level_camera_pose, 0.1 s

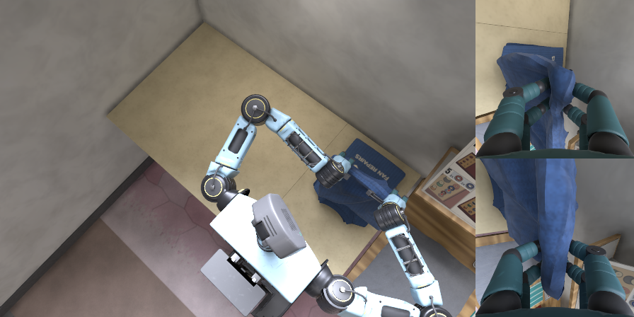R 415 1340 295, 35 85 40, 56 -53 64, 3, tips 18 -11 128, 19 8 129, -19 8 129, -19 -9 129. L 256 1341 433, 35 85 40, 55 -53 64, 3, tips 19 11 129, 19 -8 128, -19 -8 129, -19 9 129. Base. Camera 1700, -9 94 33, 100 9 0
R604835324535585540556447564003t500500500i500500500m500500500r500500500 L564835358535585540555447564003t500500500i500500500m500500500r500500500 B500500500

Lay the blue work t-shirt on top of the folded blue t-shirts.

R604835324535585540556447564000t501525485i500463470m500464470r500537470 L564835359535585540556447564000t499474484i500537470m500537470r500462469
